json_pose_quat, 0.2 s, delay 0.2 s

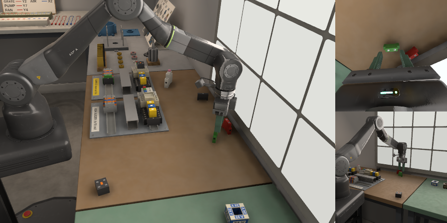R 669 -276 919, 0 0 -100, 69 72 0, 50. Base. Camera 135 -936 1494, 37 76 -54, 90 -43 3
{"arm": {"position": [0.669, -0.276, 0.919], "rotation": [0.000, 0.372, 0.928, 0.001], "gripper": 0.050}, "base": [0.000, 0.000, 0.000]}

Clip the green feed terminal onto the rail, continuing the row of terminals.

{"arm": {"position": [0.670, -0.276, 0.915], "rotation": [0.001, 0.373, 0.928, 0.001]}}
